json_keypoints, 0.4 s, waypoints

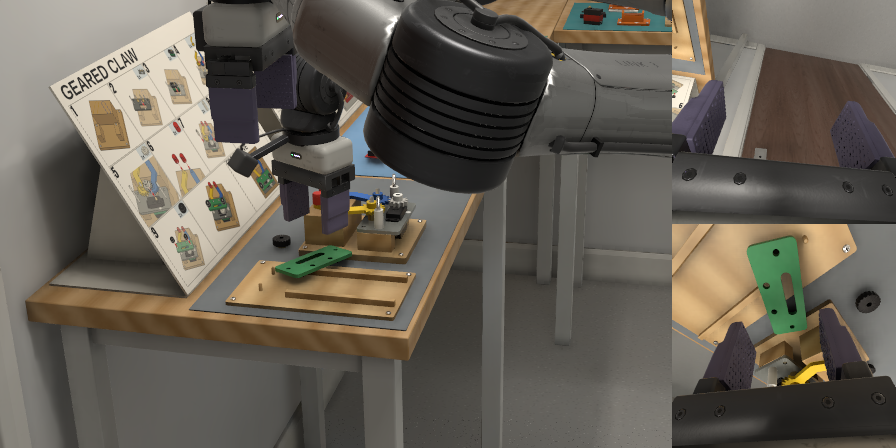R 559 -40 77, 0 -1 -100, 89 -46 1, 58. L 499 292 315, 0 0 -100, 0 100 0, 94. Camera 148 1203 605, 27 -88 -38, -96 -28 -4
{"right": {"points": [558.3, -38.6, 197.2, 524.3, -21.7, 76.9, 593.0, -57.6, 77.4]}, "left": {"points": [499.2, 292.0, 435.0, 499.2, 349.0, 314.9, 499.3, 235.0, 315.0]}}

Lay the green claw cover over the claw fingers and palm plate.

{"right": {"points": [559.8, -42.8, 144.9, 527.5, -17.6, 25.7, 596.7, -52.4, 24.7]}, "left": {"points": [499.0, 292.2, 434.8, 499.0, 349.1, 314.8, 499.1, 235.1, 314.8]}}
